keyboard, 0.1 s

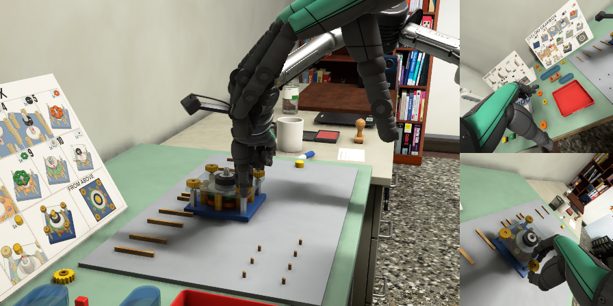R 28 333 916, 0 100 0, 5 0 100, 27, tips 14 25 124, 24 68 125, 6 66 124, -9 41 58, -22 40 52. L 74 101 434, 0 100 0, 98 0 -22, 96, tips 15 12 123, 21 -106 124, 4 -106 125, -13 -107 122, -28 -104 102. Base. Camera 408, 0 28 96, 100 -1 0

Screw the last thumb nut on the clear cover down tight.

R> q11
